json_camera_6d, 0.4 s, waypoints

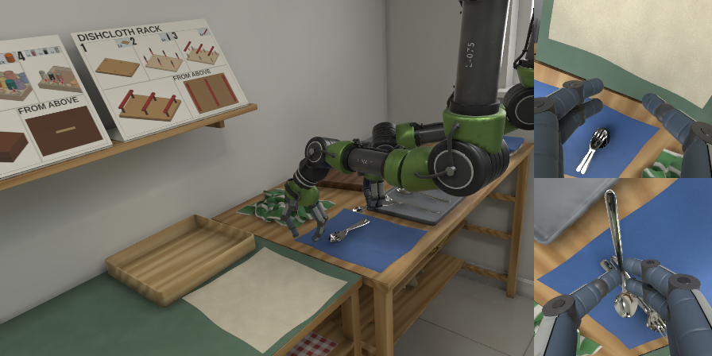R 324 81 1298, 6 94 34, 24 32 -92, 1, tips 0 -10 145, 12 8 147, -12 9 147. L 101 145 1101, 12 93 35, -90 -5 44, 39, tips 0 29 145, 12 -28 147, -12 -28 147. Base. Camera 635, -12 -93 -35
{"right": {"position": [0.324, 0.081, 1.298], "rotation": [0.969, -0.137, 0.204, 0.238, 0.316, -0.918], "gripper": 0.001, "thumb": [0.000, -0.010, 0.145], "index": [0.012, 0.008, 0.147], "middle": [-0.012, 0.009, 0.147]}, "left": {"position": [0.101, 0.145, 1.101], "rotation": [-0.428, 0.365, -0.827, -0.896, -0.052, 0.441], "gripper": 0.039, "thumb": [0.000, 0.029, 0.145], "index": [0.012, -0.028, 0.147], "middle": [-0.012, -0.028, 0.147]}, "base": [0.000, 0.000, 0.000]}

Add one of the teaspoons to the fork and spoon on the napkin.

{"right": {"position": [0.270, 0.102, 1.270], "rotation": [0.877, -0.208, 0.433, 0.475, 0.253, -0.843], "gripper": 0.000, "thumb": [0.000, -0.004, 0.143], "index": [0.012, 0.003, 0.145], "middle": [-0.012, 0.003, 0.145]}, "left": {"position": [0.102, 0.144, 1.102], "rotation": [-0.428, 0.365, -0.827, -0.896, -0.053, 0.441], "gripper": 0.039, "thumb": [0.000, 0.029, 0.145], "index": [0.012, -0.028, 0.146], "middle": [-0.012, -0.028, 0.146]}, "base": [0.000, 0.000, 0.000]}
